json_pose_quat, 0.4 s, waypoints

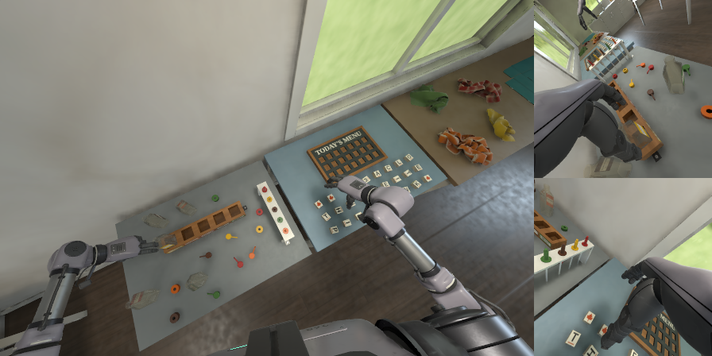R 350 -330 1092, 0 0 -100, 91 42 0, 96, tips 15 -12 123, 26 105 124, 5 106 125, -16 106 122, -40 102 103. L 303 485 992, 0 1 -100, -12 99 1, 80, tips 15 1 124, 25 -94 126, 5 -94 125, -11 -40 66, -27 -38 59. Base. Camera 215 -11 1789, 35 -7 -93, -20 -98 0
{"right": {"position": [0.350, -0.330, 1.092], "rotation": [0.001, -0.538, -0.843, 0.000], "gripper": 0.096, "thumb": [0.015, -0.012, 0.123], "index": [0.026, 0.105, 0.124], "middle": [0.005, 0.106, 0.125], "ring": [-0.016, 0.106, 0.122], "little": [-0.040, 0.102, 0.103]}, "left": {"position": [0.303, 0.485, 0.992], "rotation": [0.001, -0.061, 0.998, 0.004], "gripper": 0.080, "thumb": [0.015, 0.001, 0.124], "index": [0.025, -0.094, 0.126], "middle": [0.005, -0.094, 0.125], "ring": [-0.011, -0.040, 0.066], "little": [-0.027, -0.038, 0.059]}, "base": [0.000, 0.000, 0.000]}

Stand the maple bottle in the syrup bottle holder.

{"right": {"rotation": [0.000, -0.538, -0.843, 0.000]}, "left": {"position": [0.156, 0.555, 0.984], "rotation": [0.000, 0.134, 0.991, 0.003], "thumb": [0.015, 0.000, 0.124], "middle": [0.005, -0.093, 0.125], "little": [-0.027, -0.038, 0.060]}}
